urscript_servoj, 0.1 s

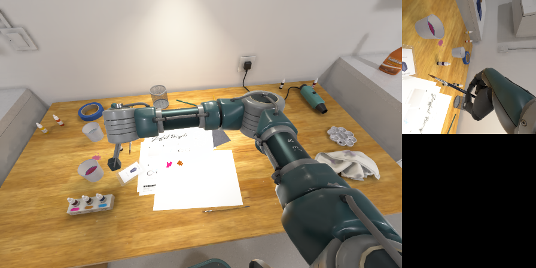R joints 76 18 -85 104 25 -77 20, 588 82 177, 55 -38 -74, 57 82 0, 0, tips 18 36 106, 19 53 108, 6 44 68, -10 41 60, -22 40 55. Torso joints 676. Base. Head -17 50. Camera 128 -24 613, 61 -19 -77, -29 -96 0
servoj([1.3220, 0.3153, -1.4879, 1.8183, 0.4341, -1.3510, 0.3442])
rq_move(255)
set_thumb([0.018, 0.036, 0.106])
set_index([0.019, 0.053, 0.108])
set_middle([0.006, 0.044, 0.068])
set_ring([-0.010, 0.041, 0.060])
set_little([-0.022, 0.040, 0.055])
set_torso([0.676])
set_base([0.000, 0.000, 0.0000])
set_head([-0.2967, 0.8712])

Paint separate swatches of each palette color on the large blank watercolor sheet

servoj([1.3411, 0.1693, -1.5203, 1.7016, 0.3937, -1.3269, 0.3146])
set_thumb([0.018, 0.039, 0.105])
set_index([0.020, 0.051, 0.107])
set_middle([0.006, 0.044, 0.067])
set_little([-0.021, 0.040, 0.054])
